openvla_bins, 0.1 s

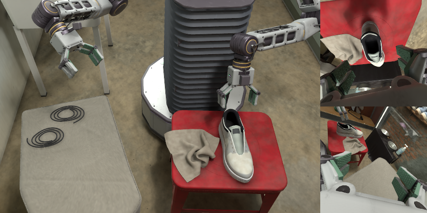R -249 -131 1039, 61 79 3, -54 44 -72, 112. L 294 -8 1156, 0 91 42, 98 -7 16, 112. Camera 996, 1 -65 -76

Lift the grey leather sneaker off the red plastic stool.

128 128 128 128 128 128 255 126 131 133 127 133 128 255
